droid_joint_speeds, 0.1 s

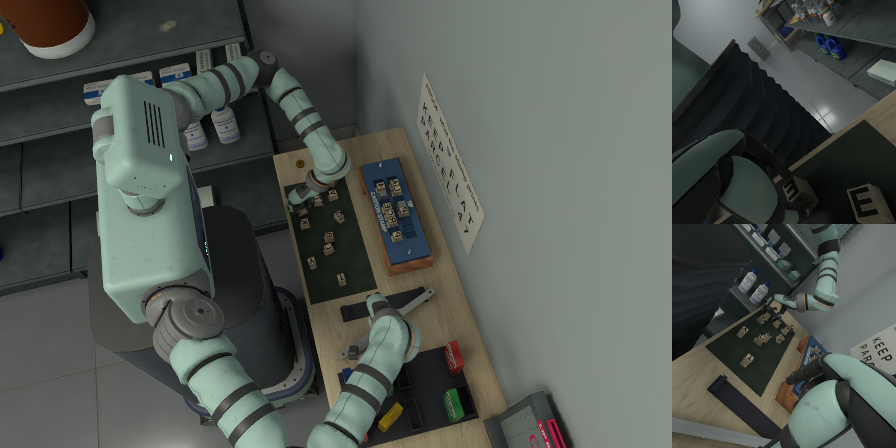R joints 57 84 -60 116 133 -62 -35, 398 -234 178, 0 0 -100, 9 100 0, 60, tips 13 -11 103, 13 88 104, 5 36 63. L joints 62 50 -82 104 133 -95 -79, 306 156 27, 0 0 -100, 98 21 0, 16, tips 13 -20 105, 13 -60 105, 5 -36 62. Torso joints 281. Base. Camera 276 -570 1321, 7 45 -89, 97 -24 -4

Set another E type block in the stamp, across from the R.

[0.00, 0.00, 0.00, 0.00, 0.00, 0.00, 0.00, 0.25, 0.000, 0.000, 0.000, 0.000, 0.000, 0.000, 0.000, 0.000, 0.000, -0.03, -0.05, -0.01, -0.05, -0.04, 0.01, -0.01, 0.89, 0.000, 0.000, 0.000, 0.000, 0.000, 0.000, 0.000, 0.000, 0.000, 0.000, 0.000, 0.000, 0.00]
